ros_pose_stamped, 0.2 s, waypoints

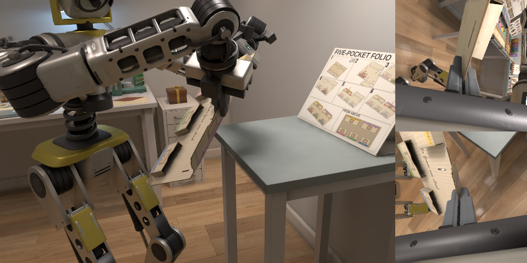R 481 -28 1022, -28 49 -83, 96 20 -21, 1. L 373 183 1049, 5 -85 -53, -47 -49 73, 1. Camera 817 -555 1191, -57 75 -33, 81 59 -6
right_pose: {position: {x: 0.4815, y: -0.0279, z: 1.0221}, orientation: {x: -0.626, y: -0.722, z: -0.095, w: 0.280}}
right_gripper: {position: 0.0012}
left_pose: {position: {x: 0.3732, y: 0.1825, z: 1.0493}, orientation: {x: 0.851, y: -0.202, z: 0.139, w: 0.465}}
left_gripper: {position: 0.0014}

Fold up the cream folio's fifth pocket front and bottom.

right_pose: {position: {x: 0.4901, y: -0.0106, z: 0.9962}, orientation: {x: -0.633, y: -0.719, z: -0.124, w: 0.259}}
right_gripper: {position: 0.0000}
left_pose: {position: {x: 0.3731, y: 0.1826, z: 1.0501}, orientation: {x: 0.870, y: -0.047, z: 0.059, w: 0.488}}
left_gripper: {position: 0.0001}
